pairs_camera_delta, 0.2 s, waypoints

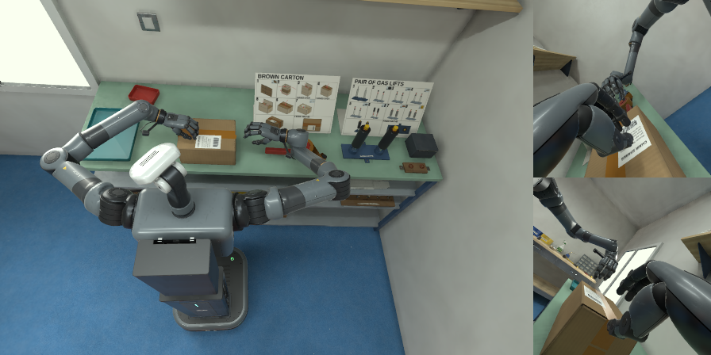R -71 -177 1310, -80 18 57, -57 -48 -66, 42, tips 17 18 123, 26 76 125, 6 76 125, -15 77 121. L -328 -180 1273, 39 48 78, -92 16 36, 10, tips 17 -32 123, 24 -58 125, 6 -58 125, -14 -61 121. Base. Camera 2044, 8 -50 -86

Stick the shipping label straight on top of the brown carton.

R: position x=+0 y=+0 z=+1 rotation rx=+0.2 ry=+0.0 rz=+0.2 grip=+1 thumb thumb_x=+0 thumb_y=+0 thumb_z=+0 index index_x=+0 index_y=+0 index_z=+0 middle middle_x=+0 middle_y=+0 middle_z=+0 ring ring_x=+0 ring_y=+0 ring_z=+0 | L: position x=+81 y=+11 z=+21 rotation rx=+0.1 ry=+0.6 rz=+0.6 grip=-9 thumb thumb_x=+0 thumb_y=-6 thumb_z=+0 index index_x=-1 index_y=+6 index_z=+0 middle middle_x=+0 middle_y=+6 middle_z=+0 ring ring_x=+0 ring_y=+6 ring_z=+0 | base forward=+0 left=+0 turn_left=+0.0
